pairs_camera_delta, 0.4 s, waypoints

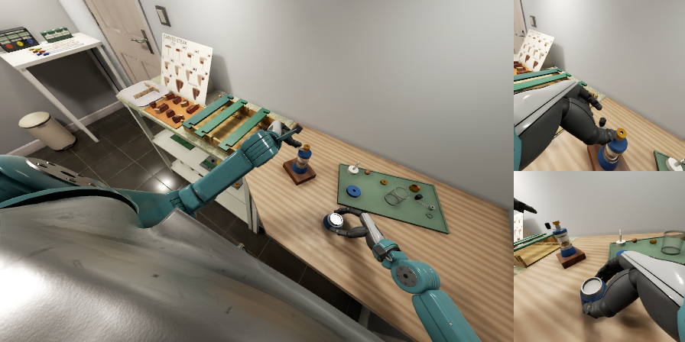R 271 167 581, -69 5 72, 49 -70 51, 49, tips 14 12 125, 21 74 126, 4 79 125. L 125 -112 579, 74 15 65, 34 76 -56, 30, tips 15 -16 124, 15 -78 126, 6 -44 74. Base. Head 30 54. Camera 607, 0 -59 -81

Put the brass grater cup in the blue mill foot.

R: position x=-113 y=-62 z=+39 rotation rx=+1.3 ry=-1.2 rz=+2.2 grip=-14 thumb thumb_x=+3 thumb_y=+21 thumb_z=-3 index index_x=-1 index_y=-14 index_z=-3 middle middle_x=+0 middle_y=-7 middle_z=-1 | L: position x=+0 y=+0 z=+0 grip=+1 thumb thumb_x=+0 thumb_y=+1 thumb_z=+0 index index_x=+0 index_y=+0 index_z=+0 middle middle_x=+0 middle_y=+0 middle_z=-1 | head pan=-0.1 tilt=+0.0
